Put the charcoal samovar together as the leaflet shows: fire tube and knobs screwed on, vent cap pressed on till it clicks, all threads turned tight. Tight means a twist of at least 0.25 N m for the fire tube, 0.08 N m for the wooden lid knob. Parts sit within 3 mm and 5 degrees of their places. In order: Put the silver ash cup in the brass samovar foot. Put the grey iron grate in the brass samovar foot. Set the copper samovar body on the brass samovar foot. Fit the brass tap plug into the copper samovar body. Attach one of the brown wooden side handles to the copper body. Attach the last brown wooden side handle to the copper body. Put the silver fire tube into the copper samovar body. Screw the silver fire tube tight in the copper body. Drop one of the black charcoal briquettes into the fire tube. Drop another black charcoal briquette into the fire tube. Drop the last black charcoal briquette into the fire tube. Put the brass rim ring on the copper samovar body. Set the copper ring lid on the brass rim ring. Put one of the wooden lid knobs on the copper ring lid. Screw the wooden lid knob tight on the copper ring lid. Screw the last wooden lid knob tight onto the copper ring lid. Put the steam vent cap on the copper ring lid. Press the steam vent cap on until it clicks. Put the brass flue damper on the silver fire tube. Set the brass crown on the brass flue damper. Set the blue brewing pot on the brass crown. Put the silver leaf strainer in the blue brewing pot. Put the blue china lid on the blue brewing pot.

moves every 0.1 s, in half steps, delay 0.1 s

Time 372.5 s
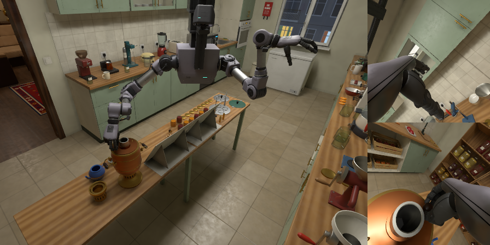C534 R404695475500600500492500400020t515531624i522566625m505566625r489540560l473538555e403658580 L644561494569569479444570545096t515512623i526395624m505394625r484394622l460398603e614623528

R498500502500426500500t500500499i500501500m500501500
R496500501500412500500t499499500i500501500m500501500
R496498499500408500500t499498500i500501500m500502500
R498498500500408500500i500501500
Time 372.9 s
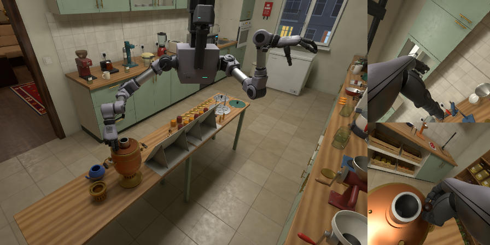C534 R403696475499600500544501410023t515530624i522568625m505568625r489540561l473538556e400651574 L644561494569569479444570545096t515512623i526395624m505394625r484394622l460398603e614623528

R498498500500406498500i500501500m500499500r500500505l500500504
R500498498500406498500t500503500m500496500
R502498498500412498500i500501500r500500504
R504498501500446500500m500501500
